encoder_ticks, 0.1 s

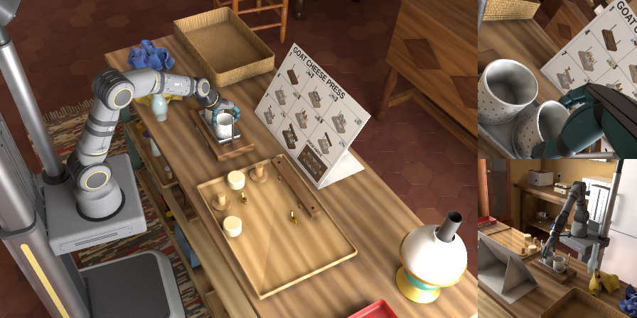R joints -15 21 9 105 -29 24 38, 509 180 893, -4 -1 -100, 99 15 -4, 59, tips 13 3 105, 17 74 106, 4 75 105. Torso joints 480. Camera 149 -1021 2084, 22 63 -74, 95 -32 1
1879,2283,2153,3245,1717,2318,2476,59,13,3,105,17,74,106,4,75,105,480

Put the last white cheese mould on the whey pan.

1846,2269,2118,3280,1669,2276,2533,44,14,19,105,16,64,106,4,70,105,480
